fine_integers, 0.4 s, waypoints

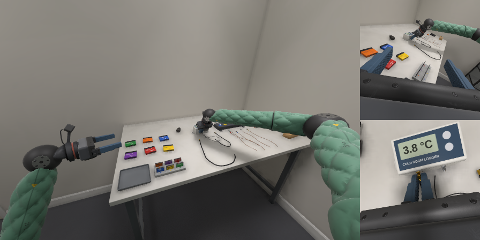R 940 -382 38, 50 2 -87, 7 -100 1, 7. L 644 150 227, 44 -90 -8, -89 -44 14, 110. Camera 150 -22 522, 89 -21 -41, -23 -97 0
94047,-38221,3818,-30267,-1177,-8146,736,64449,15041,22656,16457,-8745,13855,11000

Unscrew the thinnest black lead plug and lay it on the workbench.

93880,-38029,3618,-35068,-4240,-9815,26,64394,14990,22721,16447,-8749,13866,11000
